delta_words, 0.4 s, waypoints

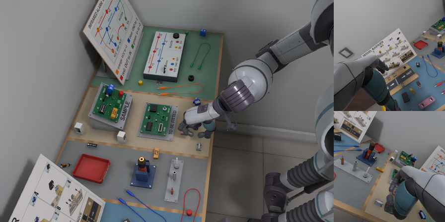R 102 1036 741, 0 100 0, -97 0 23, 3, tips 24 41 133, 27 75 135, 8 54 93. L -21 833 209, 0 100 0, 97 0 -23, 119, tips 21 13 152, 30 -130 154, 6 -130 154. Base. Camera 1091, 0 77 64, 100 0 0

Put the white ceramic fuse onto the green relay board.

R right 20 down 18 away 3 tipaway 0 open 1t500500500i499500500m501500500 L down 1 tipaway 0 B500500500
